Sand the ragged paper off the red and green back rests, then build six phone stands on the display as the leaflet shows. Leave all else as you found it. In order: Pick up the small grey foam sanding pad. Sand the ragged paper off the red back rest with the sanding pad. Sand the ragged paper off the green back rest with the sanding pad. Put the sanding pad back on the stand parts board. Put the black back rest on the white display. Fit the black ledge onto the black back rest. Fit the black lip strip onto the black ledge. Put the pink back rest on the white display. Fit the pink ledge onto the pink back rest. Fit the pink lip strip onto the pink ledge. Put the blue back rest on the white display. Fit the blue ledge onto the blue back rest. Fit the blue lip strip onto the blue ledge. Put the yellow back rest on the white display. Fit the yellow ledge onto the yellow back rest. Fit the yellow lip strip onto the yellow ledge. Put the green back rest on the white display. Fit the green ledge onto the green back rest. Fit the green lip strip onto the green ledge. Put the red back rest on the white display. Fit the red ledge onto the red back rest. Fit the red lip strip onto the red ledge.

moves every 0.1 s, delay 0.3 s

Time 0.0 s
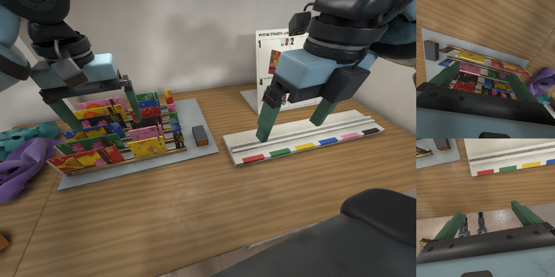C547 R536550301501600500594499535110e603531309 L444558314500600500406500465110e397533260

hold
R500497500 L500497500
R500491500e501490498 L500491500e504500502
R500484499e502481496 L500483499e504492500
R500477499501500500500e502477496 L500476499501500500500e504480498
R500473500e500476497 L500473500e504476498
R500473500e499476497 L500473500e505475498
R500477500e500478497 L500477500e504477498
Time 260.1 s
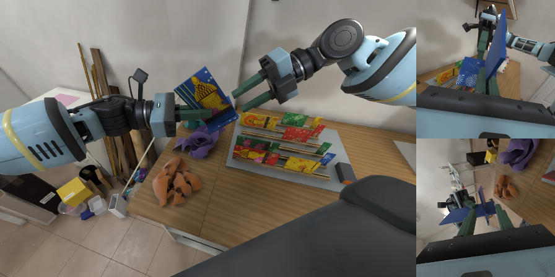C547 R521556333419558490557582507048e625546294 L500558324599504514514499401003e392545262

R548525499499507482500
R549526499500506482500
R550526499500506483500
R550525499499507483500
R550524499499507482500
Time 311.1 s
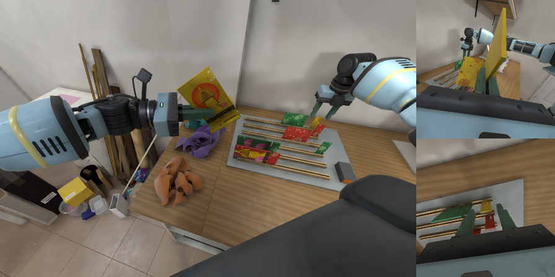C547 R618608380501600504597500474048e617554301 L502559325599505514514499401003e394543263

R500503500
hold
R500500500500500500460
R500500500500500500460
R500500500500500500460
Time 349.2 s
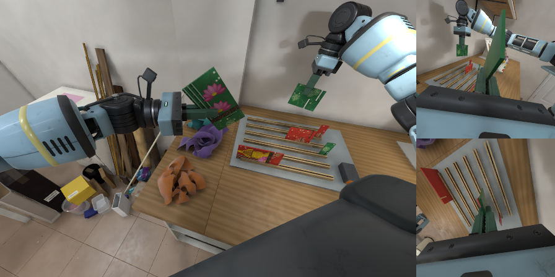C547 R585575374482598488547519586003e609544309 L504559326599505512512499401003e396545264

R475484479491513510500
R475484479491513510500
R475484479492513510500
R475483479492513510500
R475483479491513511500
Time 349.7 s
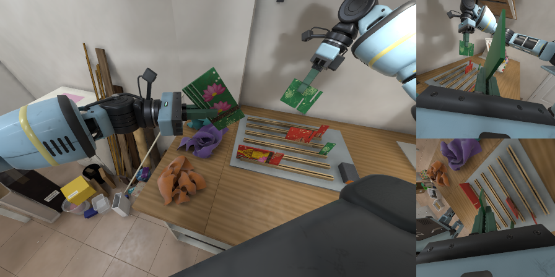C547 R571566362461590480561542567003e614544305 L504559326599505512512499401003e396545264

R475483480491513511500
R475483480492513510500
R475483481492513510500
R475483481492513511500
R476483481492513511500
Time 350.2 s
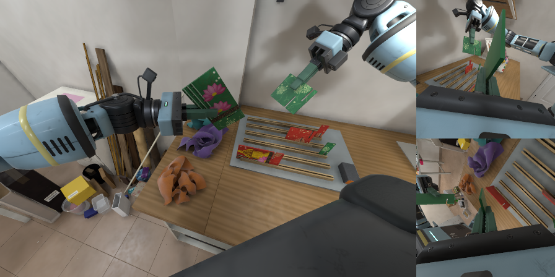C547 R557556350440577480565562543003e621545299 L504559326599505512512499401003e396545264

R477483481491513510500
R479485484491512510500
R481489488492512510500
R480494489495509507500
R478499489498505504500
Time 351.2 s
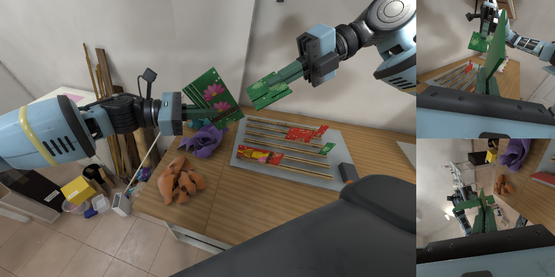C547 R532548335417555490555583507003e628546290 L504559326599505512512499401003e396545264

hold
hold
hold
R495504499
R490509499499501500500
R486511499
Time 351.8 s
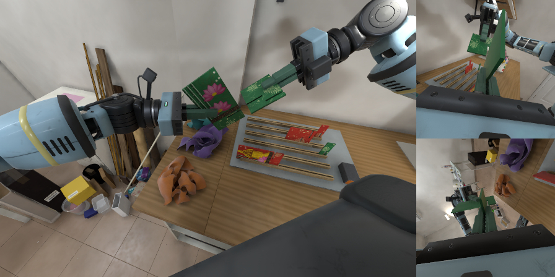C547 R532548335417555490555583507003e628546291 L504559326599505512512499401003e396545264

R485510499
R486509498
R489508498
R494505499
Re500497500
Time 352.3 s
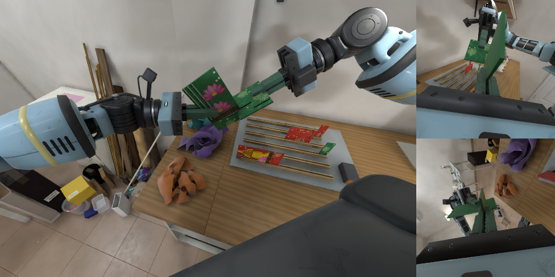C547 R524554334417555490555583506003e625548293 L504559326599505512512499401003e396545264

hold
hold
R496503500
R491505499
R490506499
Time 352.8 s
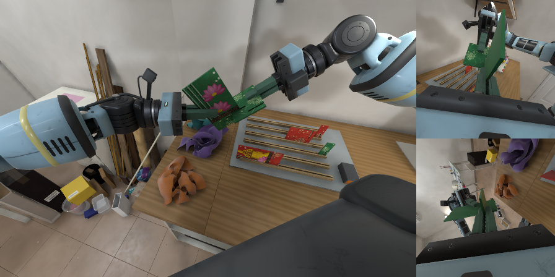C547 R523555334417555490555583506003e625548294 L504559326599505512512499401003e396545264

R491505499
R495504499
hold
R500500500
hold
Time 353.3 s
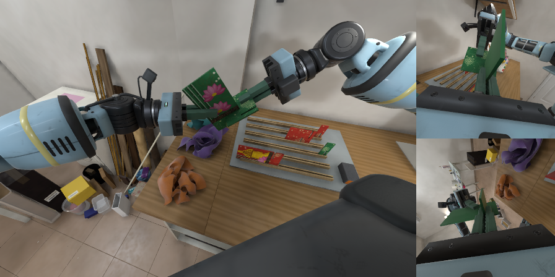C547 R519558334417555490555583506003e623549296 L504559326599505512512499401003e396545264

R499500500
R494504500
R488508499
R486510498
R487509498
R489507499
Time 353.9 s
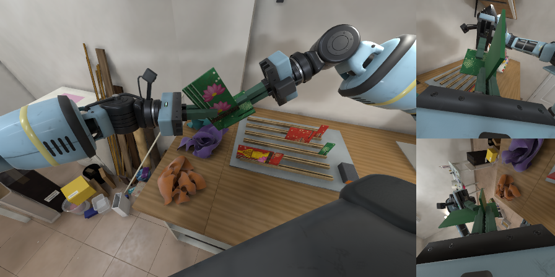C547 R516560334417555490555583506003e622550297 L504559326599505512512499401003e396545264

R492505499
R496503499
hold
hold
R502499500
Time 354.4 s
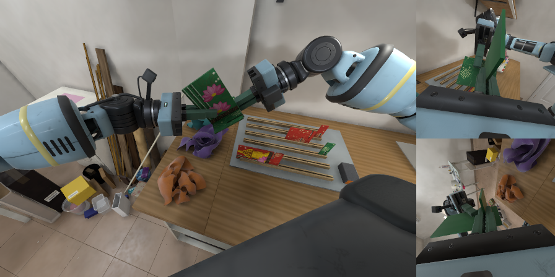C547 R511563333417555490555584506003e619552299 L503559326599505512512499401003e396545264

R504497501
R504498501
hold
hold
R501499501500500500523
hold
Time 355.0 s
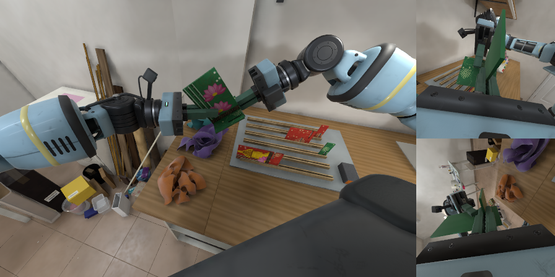C547 R512562333417555490555583506003e620552299 L504559326599505512512499401003e396545265

hold
hold
R502498500
R512492501
R524486503500500500522
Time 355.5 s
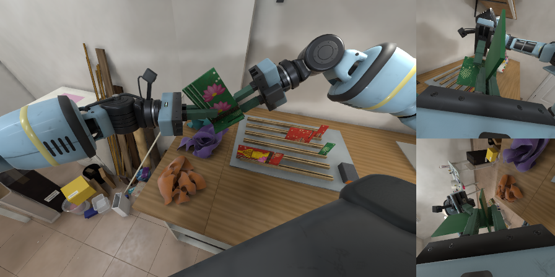C547 R512562333417555490555583506026e620552299 L504559326599505512512499401003e396545264

R535486504500500499500
R541491505500501496500
R544503505500503491500
R544516505500506486500
R547523506499507483500
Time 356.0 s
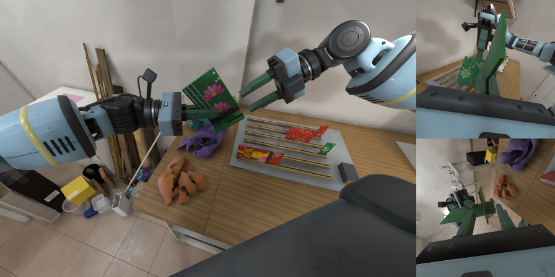C547 R527557335419557490557582506048e626548292 L504559326599505512512499401003e396545264

R549525506499506482500
R550526506499506482500
R550526505500507482500
R551525505500507483500
R551524505499506483500
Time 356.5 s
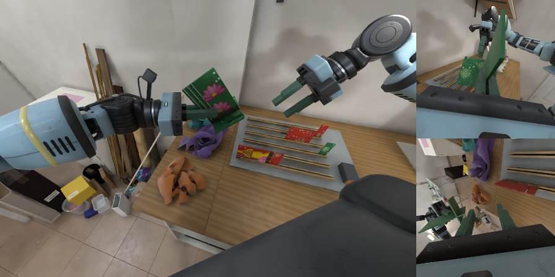C547 R553568338439579498579561497048e634545282 L504559326599505512512499401003e396545264

R552524505499507482500
R552524505500507482500
R551524505500507482500
R550523505499506483500
R547521504499506483500
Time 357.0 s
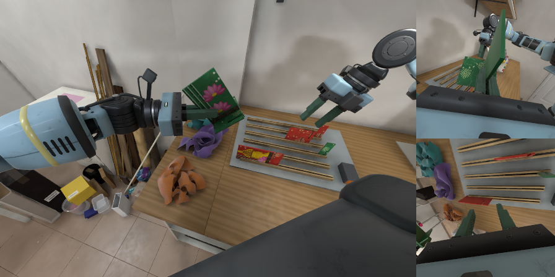C547 R582582341468595504594532485048e638542274 L504559326599505512512499401003e396545264

R542520504500507483500
R533520503500505487500e502503498
R525521502500503492500e502503498
R516521502e501501499
R508521501e501500499
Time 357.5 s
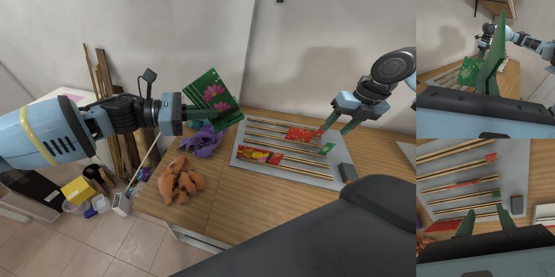C547 R606593343498600504597503474048e639541271 L504559326599505512512499401003e396545264

R503515500500500499500e500501500
Re500501500
hold
hold
R500507498
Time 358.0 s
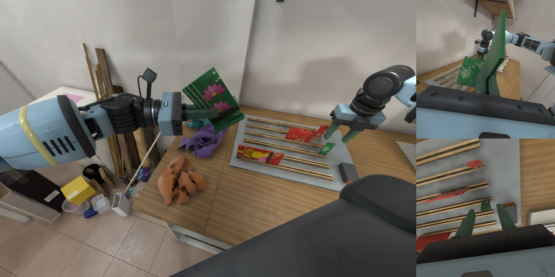C547 R611602343502600505596500473048e639541270 L504559326599505512512499401003e396545264

R499515497
R499519499
R500519500
R500518499
R500514500
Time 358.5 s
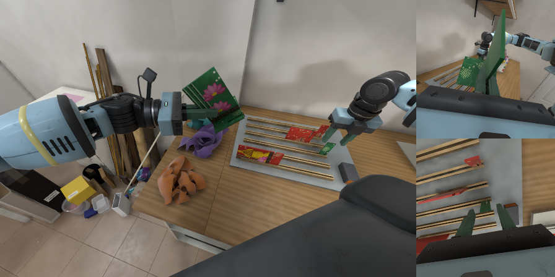C547 R611607343502600505596500473048e639542270 L504559326599505512512499401003e396545264

R500508500
hold
hold
R500500500500500500460
R500500500500500500460
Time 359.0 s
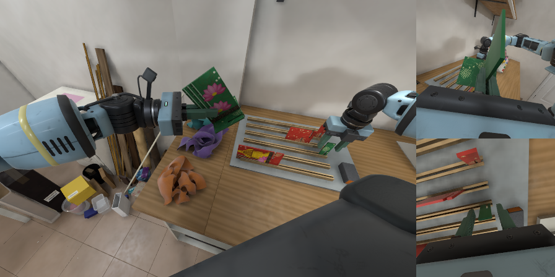C547 R611613342502600505596500473048e639542271 L504559326599505512512499401003e396545264

R500500500500500500460
hold
hold
hold
R500490501
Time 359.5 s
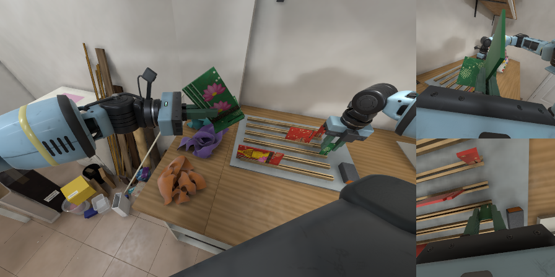C547 R611613342502600505596500473025e639542271 L504559326599505512512499401003e396545264

R500478501
R500467500
R500460500
R497455500
R493453498
R486458496500498503500
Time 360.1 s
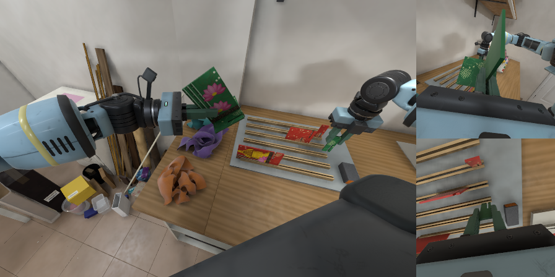C547 R611600343502600505596500473025e639541270 L504559326599505512512499401003e396545264

R479466495500497508500
R473474494500496512500
R468478494501494515500
R462479492501493517500
R459477491501494518500
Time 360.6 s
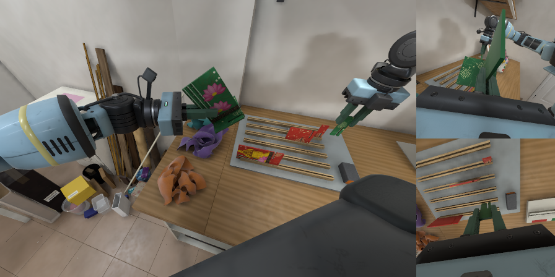C547 R601579341491599505597510477025e639540270 L504559326599505512512499401003e396545264

R458477490501494518500
R458477490501494517500
R458477490501494517500
R458476490501494518500
R459476490501494517500
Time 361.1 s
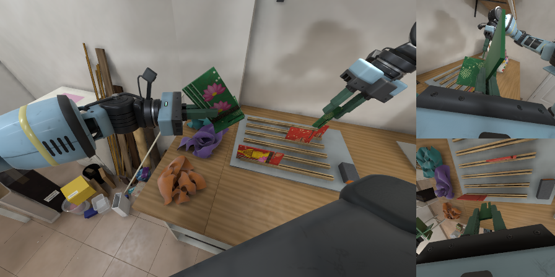C547 R579566335460591504591541489025e639539271 L504559326599505512512499401003e396545264

R459476490502493517500
R459476490502493518500
R460476490501494517500
R464478491501494517500
R468482492501494516500
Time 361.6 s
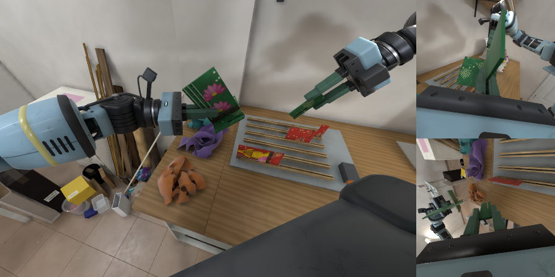C547 R556553330432573500573568501025e638540274 L504559326599505512512499401003e396545264

R471490494500496511500
R472497495500498506500e495502512
R474504496e495502511
R479508498e496501510
R488507499
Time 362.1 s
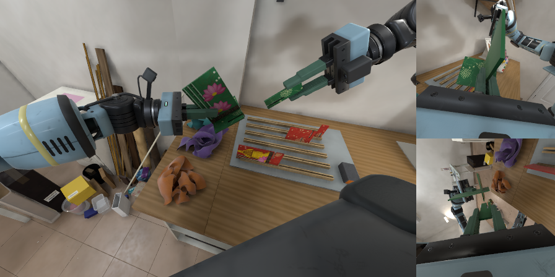C547 R538546326417556493555583507025e635543280 L504559326599505512512499401003e396545264

hold
hold
hold
hold
hold
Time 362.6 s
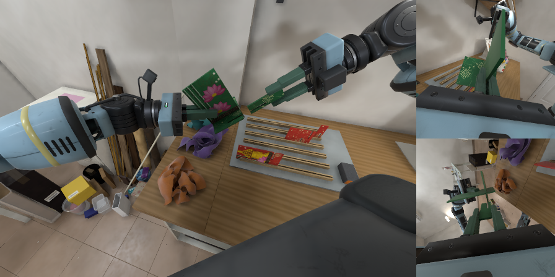C547 R532548325417555494555583507025e633543282 L504560326599505512512499401003e396545265

R495505499500501501500
R490509498501502501500
R487511498
R485510498
R486509499
R488508499
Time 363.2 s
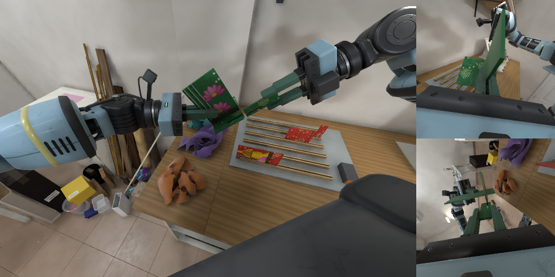C547 R528552324416555496554584507025e633544283 L504559326599505512512499401003e396545265

R493505499
hold
hold
hold
hold
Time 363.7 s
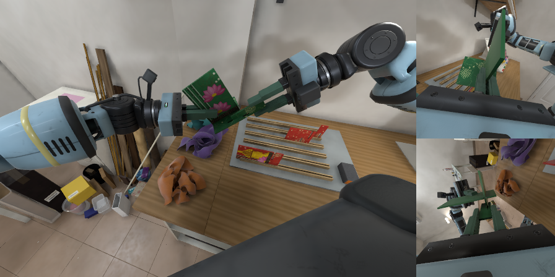C547 R523555324416554496554584507025e631545286 L504559326599505512512499401003e396545265

R496502499
R492505499499501500500
R490506499
R491506499
R495503499
R498501499
hold
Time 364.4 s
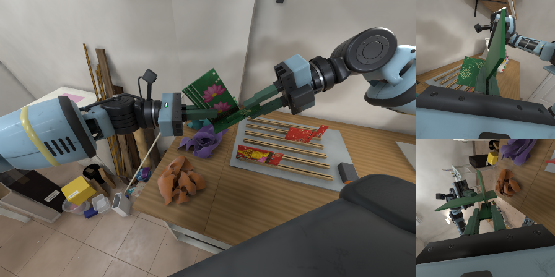C547 R520557324416554496554584506025e630547288 L504560326599505512512499401003e396545265

hold
R494505499
R488509499
R486510499
R487509499e493501509
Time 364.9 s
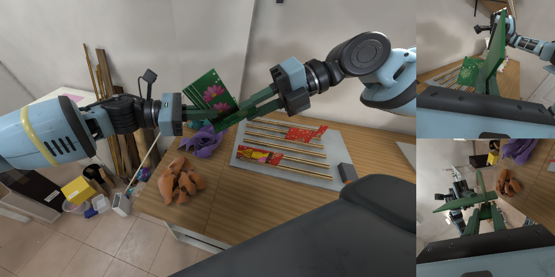C547 R519558323416554496554584506025e629547289 L504560326599505512512499401003e396545265

R489507498
R492505499
R495503499
hold
hold
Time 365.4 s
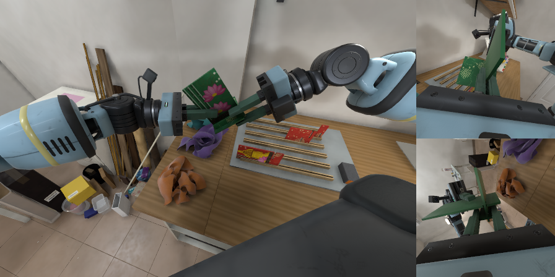C547 R512561322416554496554584506025e626548293 L504559326599505512512499401003e396545264

R502499500
R504498500
R504499500
hold
hold
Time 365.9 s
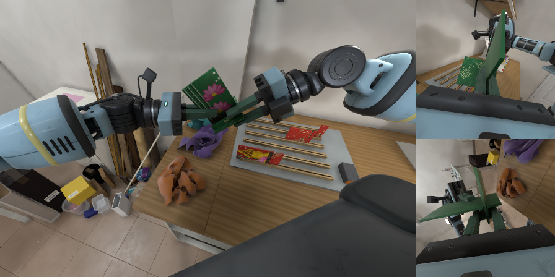C547 R512561322416554496554584506025e626548293 L504559326599505512512499401003e396545264

R501499501501500500523
hold
hold
hold
R501499500
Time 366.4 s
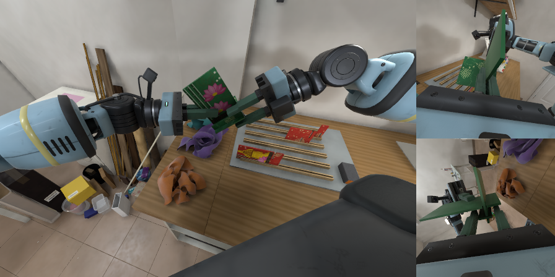C547 R513561323416554496554584506049e626548292 L504559326599505512512499401003e396545264

R508495500
R516490500
R523484501
R525481501
R517481501499499499500
R507484500499498499500 L500500501499499500500
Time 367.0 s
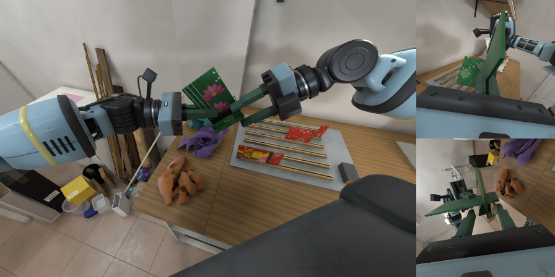C547 R518558323416554496554584506048e630546288 L504559326599505512512499401003e396545264

R501491500500498500500 L498499506496498503500
R499498500500499500500 L497498512494498506500
R500500499 L497499514492498508500
L497502514490497509500
L496505514490497509500
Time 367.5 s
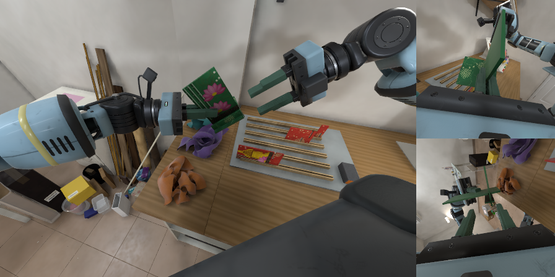C547 R524550323417555494554584507048e631544287 L503559328599508513514496401003e397541265

L495508514490497509500
L496509511491498508500
L497507509493498506500
L498504505
L499501501499500501500
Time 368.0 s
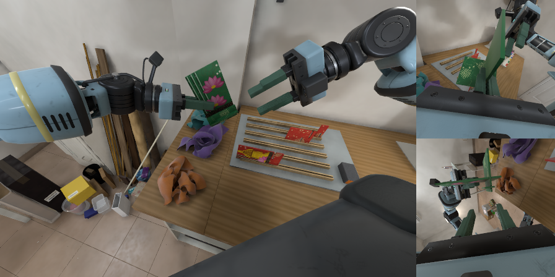C547 R524550323417555494555583507048e631544287 L501561335595527515520480404003e404528268

hold
hold
L501500500
B499498497
B497494492
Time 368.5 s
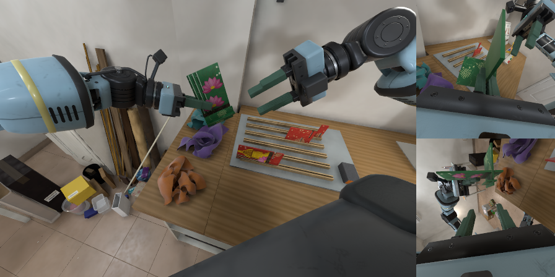C547 R524550323417555494555583507048e631544287 L500563337594532514522476405003e405527268

R501500500 B495490487
B494486482
B492482477
B490478472
B488475468
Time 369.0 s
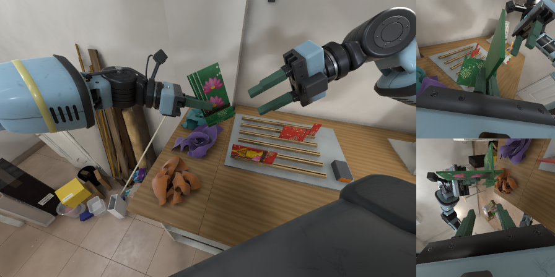C547 R524550323417555494555583507048e631544287 L501563337594532514522477405003e405527268

B487473464
B485471461
B484468458
B483466456
B483465454
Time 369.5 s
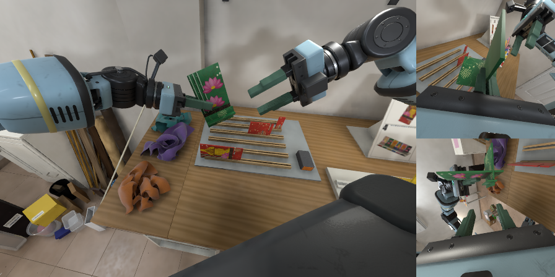C547 R524550323417555494555583507048e631544286 L501563337594532514522476405003e405527268

B482464452
B482464451
B482464451
B482464453
B482465454
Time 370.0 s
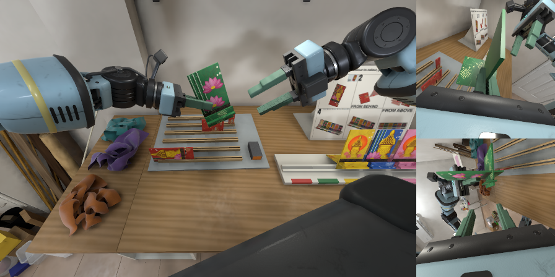C547 R524550323417555494555584507048e631544287 L501563337594532514522476405003e405527268

B483466455
B484468457
B485470460
B487472463
B488475467
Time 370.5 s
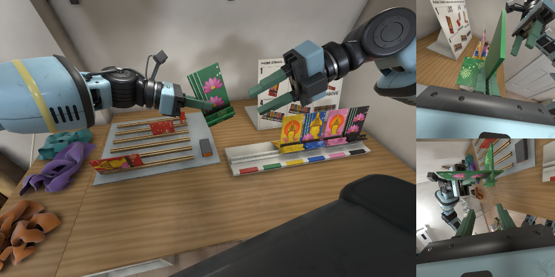C547 R524550323417555494554584507048e630544287 L500563337594532514522477405003e405527268

B490478471
B491482476
B493485481
B495489486
B497493491
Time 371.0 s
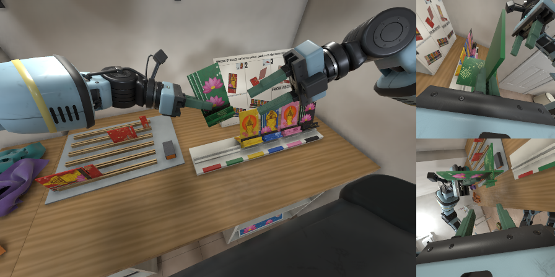C547 R524550323417555494554584507048e630544287 L500563337594532514522477405003e405527268

hold
hold
hold
hold
hold
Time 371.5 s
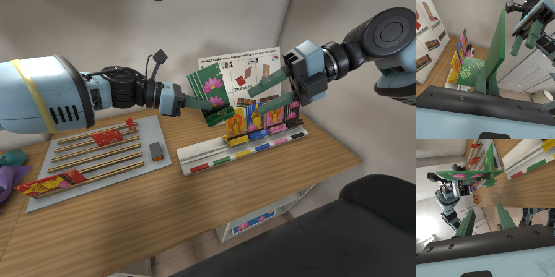C547 R524550323417555494555584507048e631544287 L501563337594532514522477405003e405527268

L499508503497499503500
L496516507493499506500
L496520510491498508500
L496522511491498508500
L496524510491498508500
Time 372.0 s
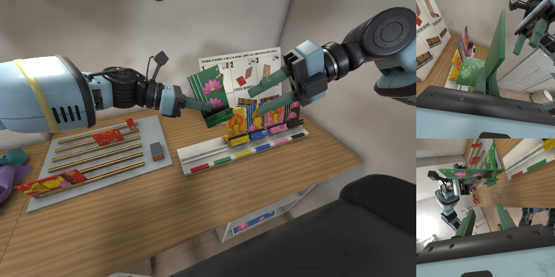C547 R524550323417555494555583507048e631544287 L500566339592537513524473407003e408526269

L495527510491498508500
L495530509493498507500
L496532507495498505500
L498532504497499503500e511514506
L499531502
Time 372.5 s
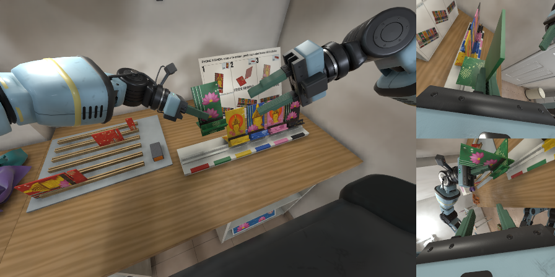C547 R524550323417555494555583507048e631544287 L497581344585552509532462413003e417528274

L500530501
L500531500
L500527500
L500522500
L500513500
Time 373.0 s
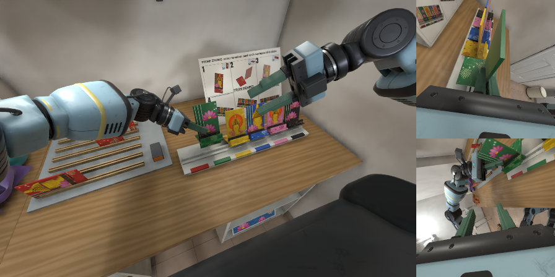C547 R524551323417555494555583507048e631544287 L497598345584554508534460415003e421539276

hold
hold
hold
hold
hold
hold
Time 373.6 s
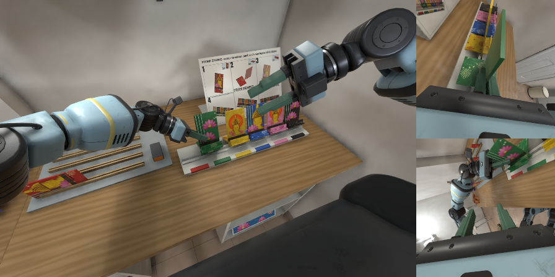C547 R524551323417555494555583507048e631544287 L497605345584554508534460415003e421543276

L499499500
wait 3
L508502506
L515505512
L516507512
L512507509500500500500
L506507505
